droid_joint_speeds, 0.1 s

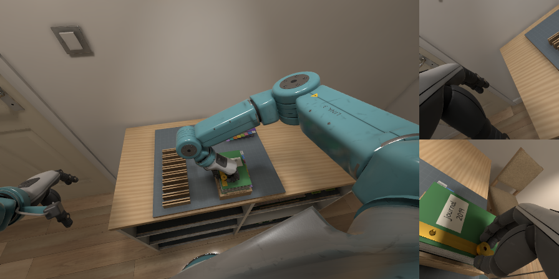R joints 80 23 -110 97 86 -101 -159, 353 -185 119, 0 0 -100, -54 -84 0, 23, tips 15 28 124, 24 66 125, 7 66 125. L joints 15 32 -14 138 21 -102 33, 400 236 236, 0 0 -100, -100 0 0, 96, tips 15 12 123, 21 -106 124, 4 -106 125. Torso joints 373. Base. Head -23 50. Camera 117 -31 664, 59 -25 -77, -39 -92 0

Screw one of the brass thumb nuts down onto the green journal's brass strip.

[0.00, 0.02, 0.00, 0.02, -0.01, 0.00, 0.00, 0.80, -0.002, 0.029, 0.000, 0.000, -0.025, -0.001, 0.000, -0.030, 0.000, 0.01, -0.01, -0.01, 0.01, -0.01, -0.02, 0.01, 0.00, 0.000, 0.000, 0.000, 0.000, 0.000, 0.000, 0.000, 0.000, 0.000, -0.001, 0.000, 0.000, 0.00, 0.00, 0.00]
